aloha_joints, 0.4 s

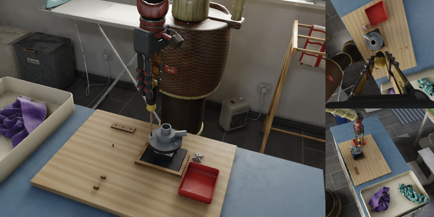R joints -11 21 25 86 0 48 116, 629 123 291, 0 0 -100, 97 -24 0, 31. Torso joints 413. Camera 1292 459 759, -74 -33 -59, -44 90 4
[-0.201, 0.369, 0.431, 1.507, 0.000, 0.832, 2.017, 0.23, 0.413]

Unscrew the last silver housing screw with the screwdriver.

[-0.196, 0.378, 0.443, 1.507, 0.004, 0.805, 1.575, 0.00, 0.413]
